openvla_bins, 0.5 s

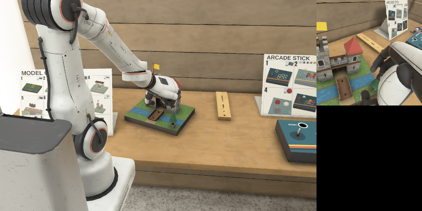R 11 -14 1240, -10 59 80, 94 -21 27, 34, tips 22 28 161, 22 105 162, 9 62 105, -14 57 94, -30 55 84. Base. Camera 794, -1 -85 -53

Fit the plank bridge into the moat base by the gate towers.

131 123 111 128 96 110 62 128 128 128 128 128 128 128 128 128 128 128 128 128 128 128 128 128 128
